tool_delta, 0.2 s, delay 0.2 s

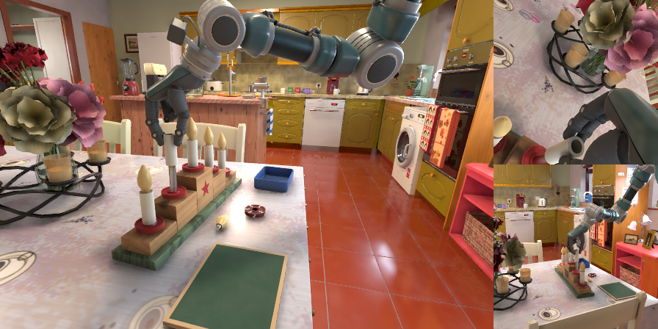R -149 103 493, 0 100 -1, -95 0 32, 15, tips 15 28 124, 24 59 125, 6 58 126, -10 43 56, -22 42 51. Base. Camera 297, 1 30 95, 100 -2 0

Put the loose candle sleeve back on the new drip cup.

R500498531500500500486t501514496i498494498m499492496r499500500l501499501 B500500500
